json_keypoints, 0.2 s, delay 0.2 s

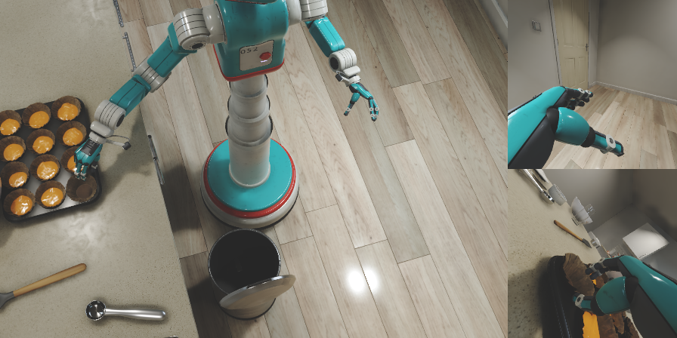R 245 -497 962, 30 -34 -89, 59 -67 45, 28, tips 10 12 82, 16 49 83, 4 50 82, -7 26 44, -14 26 40. L 250 249 897, 76 -41 -51, -56 -81 -18, 63, tips 10 8 81, 14 -69 82, 3 -70 83, -8 -70 80, -19 -69 68. Camera 1009 -286 2429, -41 12 -91, 28 96 0
{"right": {"points": [209.6, -456.3, 1068.9, 231.4, -481.1, 951.1, 259.4, -513.2, 972.8], "thumb": [10.1, 12.0, 82.3], "index": [15.5, 49.5, 82.9], "middle": [4.1, 50.1, 82.4], "ring": [-6.6, 26.5, 43.9], "little": [-13.7, 25.6, 39.7]}, "left": {"points": [159.1, 297.4, 958.9, 226.6, 215.0, 889.6, 273.1, 282.4, 905.0], "thumb": [9.9, 7.6, 81.3], "index": [13.9, -69.4, 82.1], "middle": [2.6, -69.7, 82.7], "ring": [-8.3, -70.2, 80.2], "little": [-18.6, -68.6, 67.6]}}

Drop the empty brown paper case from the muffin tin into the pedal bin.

{"right": {"points": [209.2, -456.5, 1059.5, 230.9, -481.1, 941.6, 259.1, -513.5, 963.4], "thumb": [10.2, 11.8, 82.4], "index": [16.0, 49.7, 82.8], "middle": [4.1, 50.3, 82.4], "ring": [-6.6, 26.5, 43.2], "little": [-14.1, 25.6, 39.5]}, "left": {"points": [159.2, 297.4, 958.8, 226.7, 214.9, 889.6, 273.3, 282.4, 904.9]}}
